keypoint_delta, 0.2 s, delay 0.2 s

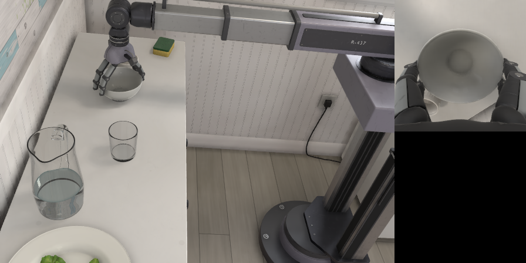R -165 800 1134, 0 100 0, -75 0 -67, 126, tips 18 -76 144, 18 79 143, -18 80 142, -18 -78 143. Camera 857, 8 65 75, 99 -11 0

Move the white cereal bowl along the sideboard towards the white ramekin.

R501502501495501496502500502t499516505i500470508m500476507r500530508
